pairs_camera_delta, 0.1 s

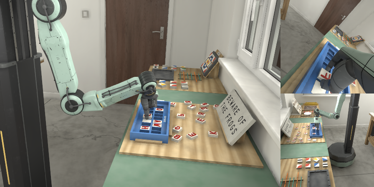R 37 105 1382, 3 92 40, 14 -40 91, 16, tips 19 32 148, 20 80 150, 8 54 76, -14 52 67. Base. Camera 614, 3 -94 -33

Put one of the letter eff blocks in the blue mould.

position x=+1 y=+2 z=+2 rotation rx=-2.5 ry=-1.0 rz=+2.7 grip=-15 thumb thumb_x=+1 thumb_y=+8 thumb_z=-2 index index_x=+2 index_y=-11 index_z=-3 middle middle_x=+0 middle_y=+0 middle_z=+0 ring ring_x=+0 ring_y=+0 ring_z=+0 | base forward=+0 left=+0 turn_left=+0.0
